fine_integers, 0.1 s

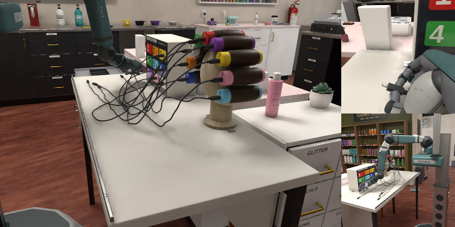R 595 342 31, 17 66 -73, 98 -20 4, 0, tips 19 34 106, 19 56 108, 6 43 63. Camera 254 -1036 370, 34 87 -36, 93 -36 2
59528,34179,3126,-19886,-16453,-8155,10,1933,3442,10624,1933,5562,10807,642,4342,6255

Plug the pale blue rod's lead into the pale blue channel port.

59528,34196,3811,-19868,-16455,-8153,0,1876,4658,9993,2075,4317,10128,642,4542,6155
